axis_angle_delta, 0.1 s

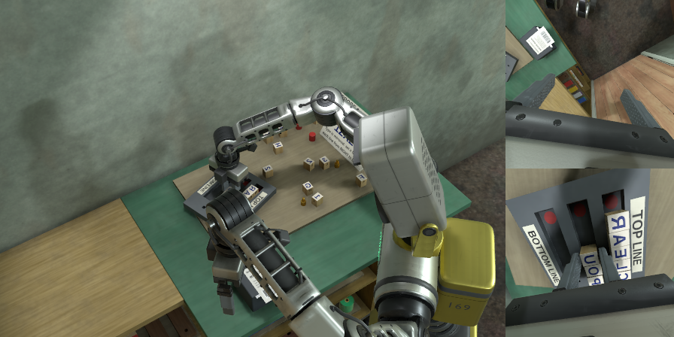R 548 -303 53, 0 0 -100, -89 45 0, 31. L 372 233 448, 0 0 -100, 0 100 0, 110. Base. Camera 160 836 1453, 18 -65 -74, -97 -23 -4

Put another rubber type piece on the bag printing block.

right position: 0.0 0.0 0.4; gripper: 4.0
base: 0.0 0.0 0.0
